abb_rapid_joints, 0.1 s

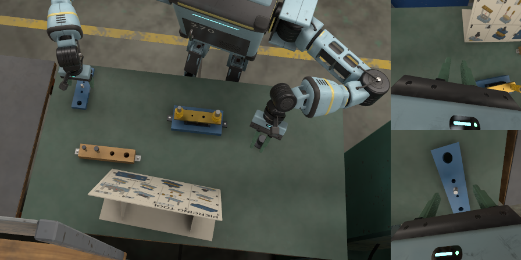R joints 91 79 -86 109 -98 79 17, 405 -445 907, 0 0 -100, 25 -97 0, 78. L joints 105 70 -80 134 -116 78 61, 459 280 1066, 57 -6 -82, -9 -100 0, 25. Torso joints 467. Base. Camera 946 157 2349, -34 -7 -94, -35 94 5
T_ROB_R: MoveAbsJ [90.8,78.9,-85.8,109.1,-98.0,78.5,16.7], vmax, fine, tool0;
T_ROB_R: g_MoveTo 78.2;
T_ROB_L: MoveAbsJ [105.2,70.1,-79.7,134.5,-116.0,77.9,61.0], vmax, fine, tool0;
T_ROB_L: g_MoveTo 24.6;
Set_torso [467.0];
Set_base [0.0,0.0,0.0];

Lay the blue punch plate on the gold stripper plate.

T_ROB_R: MoveAbsJ [88.8,78.0,-86.7,108.0,-99.4,75.8,16.8], vmax, fine, tool0;
T_ROB_L: MoveAbsJ [105.3,70.1,-79.7,134.5,-116.0,77.9,61.0], vmax, fine, tool0;
Set_base [0.1,-0.2,0.0];
